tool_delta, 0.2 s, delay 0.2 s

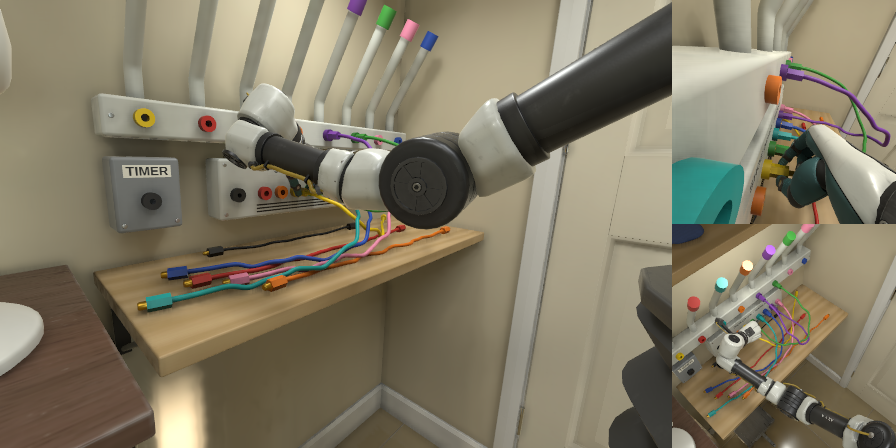R -73 72 720, -18 85 50, 81 -17 57, 3, tips 10 35 122, 16 60 125, 7 45 63, -11 43 55, -22 42 51. Base. Camera 979, 1 20 98, 100 -3 0

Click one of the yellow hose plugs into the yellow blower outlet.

R496501494500501499508t500494500i500506500m500500500r500500500l500500500 B500500501
